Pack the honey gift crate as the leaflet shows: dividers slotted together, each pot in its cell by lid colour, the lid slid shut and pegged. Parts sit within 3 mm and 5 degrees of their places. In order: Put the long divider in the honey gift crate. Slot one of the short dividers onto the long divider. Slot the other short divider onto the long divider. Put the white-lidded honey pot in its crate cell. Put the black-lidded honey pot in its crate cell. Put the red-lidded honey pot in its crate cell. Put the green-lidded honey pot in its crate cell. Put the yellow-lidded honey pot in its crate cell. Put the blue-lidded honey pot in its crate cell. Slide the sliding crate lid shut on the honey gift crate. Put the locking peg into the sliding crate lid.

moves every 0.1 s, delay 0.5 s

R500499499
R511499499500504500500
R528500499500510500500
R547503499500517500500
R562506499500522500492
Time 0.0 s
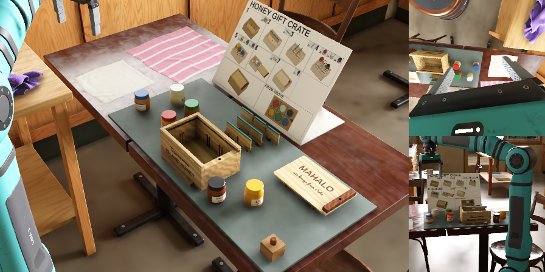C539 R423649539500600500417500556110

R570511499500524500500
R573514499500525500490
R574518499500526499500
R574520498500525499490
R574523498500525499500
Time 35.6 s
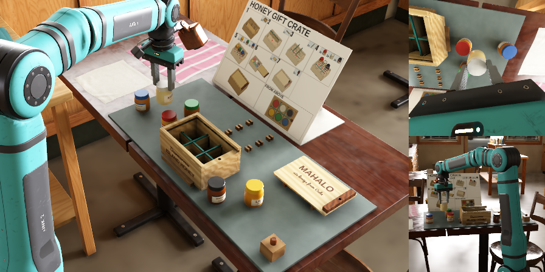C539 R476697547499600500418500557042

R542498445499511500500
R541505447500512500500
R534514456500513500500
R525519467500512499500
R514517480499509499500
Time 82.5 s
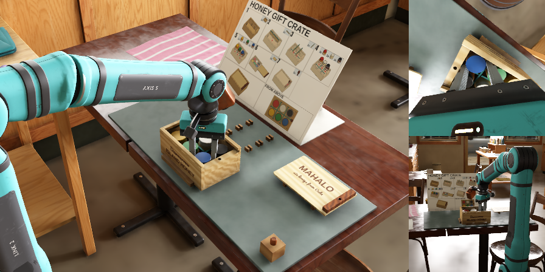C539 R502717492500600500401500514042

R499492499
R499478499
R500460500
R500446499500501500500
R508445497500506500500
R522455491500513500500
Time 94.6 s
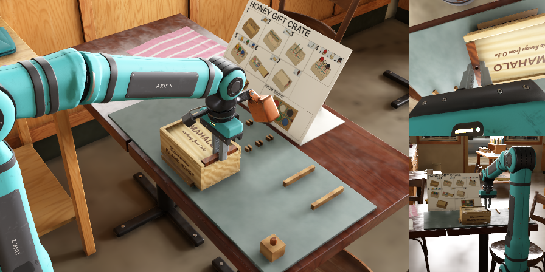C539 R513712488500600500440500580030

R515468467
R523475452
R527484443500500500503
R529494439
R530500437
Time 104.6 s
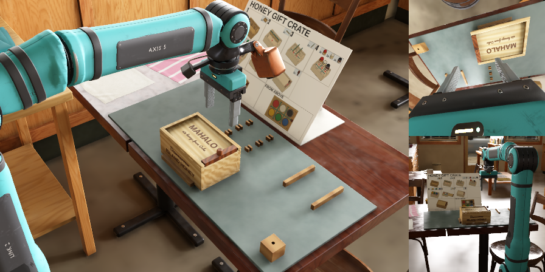C539 R513679488500600500440500580080

hold
hold
hold
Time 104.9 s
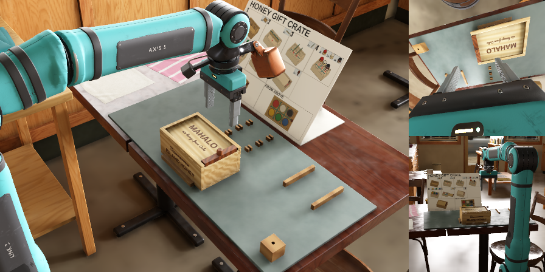C539 R513679488500600500440500580080

hold
hold
hold
hold
hold
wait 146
done
